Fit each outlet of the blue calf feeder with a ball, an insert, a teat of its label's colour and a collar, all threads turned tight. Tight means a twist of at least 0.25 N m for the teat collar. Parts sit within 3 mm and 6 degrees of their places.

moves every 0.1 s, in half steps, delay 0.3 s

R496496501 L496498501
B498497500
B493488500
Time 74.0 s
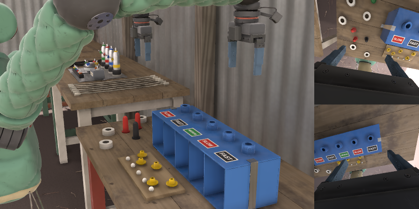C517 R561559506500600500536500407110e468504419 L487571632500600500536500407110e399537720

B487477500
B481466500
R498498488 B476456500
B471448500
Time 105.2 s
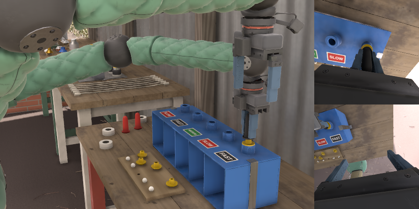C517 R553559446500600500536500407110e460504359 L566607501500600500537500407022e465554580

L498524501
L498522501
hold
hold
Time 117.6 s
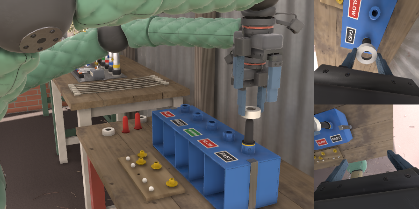C517 R553559446500600500536500407110e459504359 L566588501500600500591500540052e462539574

hold
hold
L496508501
L496522501
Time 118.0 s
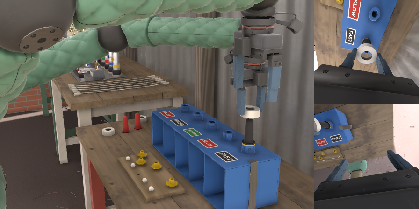C517 R553559446500600500536500407110e460504359 L566588501500600500591500540052e462539575

L497540503
L498550501e515534490
L498556501e517536489
L496552501e515538493
L496546501e515538493
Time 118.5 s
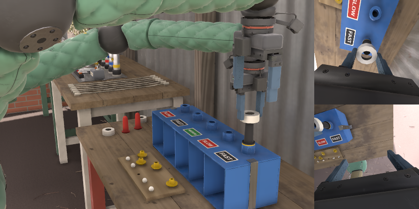C517 R553559446500600500536500407110e460504359 L566595501500600500592500540052e463542576

L497534503e512530490
L497524503
L497516503
L497512500
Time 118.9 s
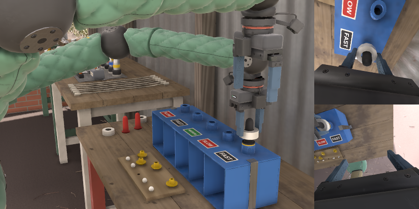C517 R553559446500600500536500407110e460504359 L566606501500600500591500540052e464546578

L497510500
hold
hold
L497502503500546500500
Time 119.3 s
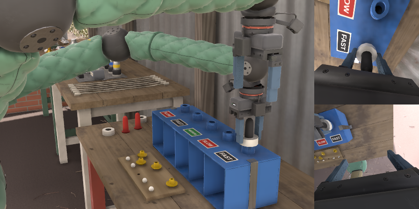C517 R553559446500600500536500407110e460504359 L566610501500600500591500540052e464548578

L496502501500592500500e512536493
L496502501500614500500
L496502501500614500500e512534490
L496502501500616500500
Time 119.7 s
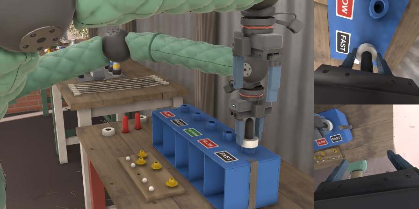C517 R553559446500600500536500407110e460504359 L566610501500600500598500519052e465550579

L496502501500616500500e512534490
L496502501500616500500
L496502501500614500500e511530488
L496502501500618500500
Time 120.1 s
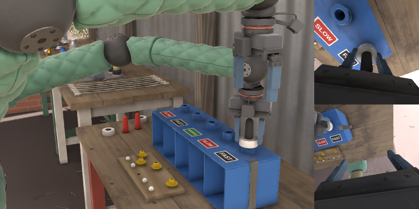C517 R553559446500600500536500407110e460504359 L566610501500600500581500441052e466554580

L496502501500618500500e513528484
L496502501500614500500
L496502501500614500500
L496502501501616502500e510530484
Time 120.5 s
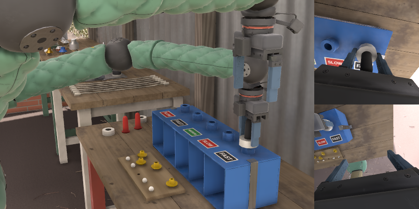C517 R553559446500600500536500407110e460504359 L566611501500600500510500400052e466558581

L496500501500616500500
L496500501500616500500e509522485
L497500503500614500500
L497500503500614500500e509520482
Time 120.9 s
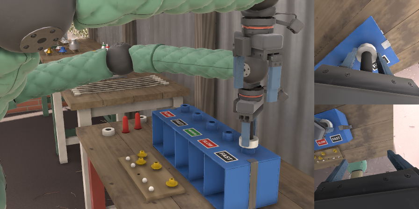C517 R553559446500600500536500407110e460504359 L566611501500600500433500426052e467561582

L497498503500616500500
L496498501500616500500
L496498501502614499500e507522487
L496498501500616500500
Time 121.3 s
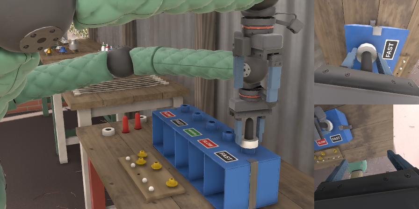C517 R553559446500600500536500407110e459504359 L566611501500600500400500500052e467563582

L496498501500614500500e507518484
L496496501500614500500
L496496501500614500500e506518485
L496496501500614500500
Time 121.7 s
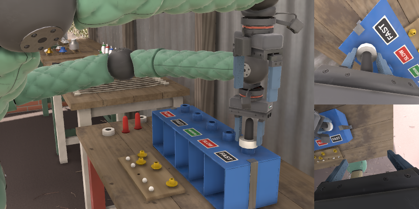C517 R553559446500600500536500407110e460504359 L566611501500600500425500566052e468566582

L496496501500610500500e508514481
L496496501500590500500
L496496501500566500511
L496496501500536500500
